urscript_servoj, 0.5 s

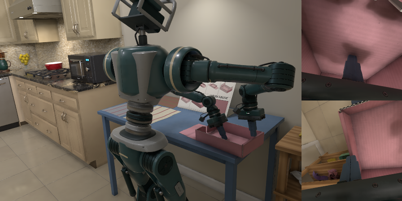R joints 82 70 -108 115 69 -77 54, 365 -361 887, -2 -19 -98, 8 98 -19, 0. L joints 62 -6 -99 69 74 -48 -18, 374 -207 818, -4 -49 -87, 100 -8 0, 0. Torso joints 453. Base. Camera -673 -778 1374, 65 70 -28, 72 -69 -7
servoj([1.4264, 1.2300, -1.8786, 2.0123, 1.2080, -1.3491, 0.9486]) # right
rq_move(255) # right
servoj([1.0758, -0.1089, -1.7202, 1.2058, 1.2931, -0.8370, -0.3219]) # left
rq_move(255) # left
set_torso([0.453])
set_base([0.000, 0.000, 0.0000])

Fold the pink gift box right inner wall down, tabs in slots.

servoj([1.4020, 1.1397, -1.8998, 1.9961, 1.1296, -1.4413, 1.0447]) # right
servoj([1.0645, -0.1151, -1.7294, 1.1807, 1.2960, -0.8403, -0.3334]) # left
